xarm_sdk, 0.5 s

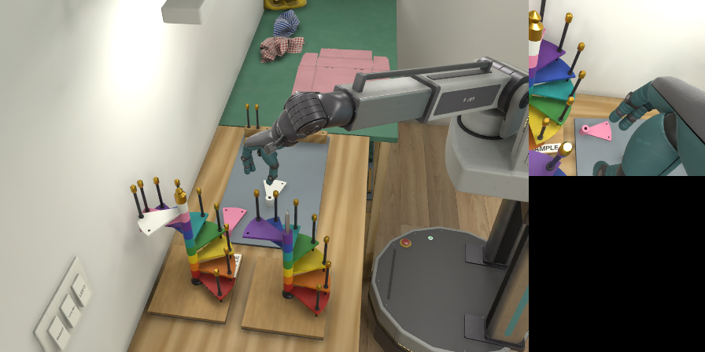R 585 507 1147, 4 11 -99, 88 -48 -2, 48, tips 15 16 122, 24 79 123, 6 79 123, -9 32 79, -18 32 70. Base. Camera 290 1380 1966, 23 -71 -67, -96 -27 -4
arm.set_servo_cartesian([585.1, 507.0, 1146.9, -178.8, -6.5, 61.4])
arm.set_gripper_position(434)
arm.move_thumb(14.8, 16.2, 122.1)
arm.move_index(23.7, 79.0, 122.8)
arm.move_middle(6.4, 78.6, 123.2)
arm.move_ring(-8.7, 31.5, 78.6)
arm.move_little(-18.0, 32.1, 70.1)
base.move(0.0, 0.0, 0.0)

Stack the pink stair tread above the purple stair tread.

arm.set_servo_cartesian([637.6, 443.1, 1065.5, -179.3, -16.9, 70.6])
arm.set_gripper_position(438)
arm.move_thumb(14.8, 16.4, 122.2)
arm.move_index(23.8, 79.2, 122.9)
arm.move_middle(6.3, 78.7, 123.1)
arm.move_ring(-8.7, 31.1, 77.4)
arm.move_little(-17.9, 32.3, 70.7)
base.move(0.1, -0.2, 0.0)
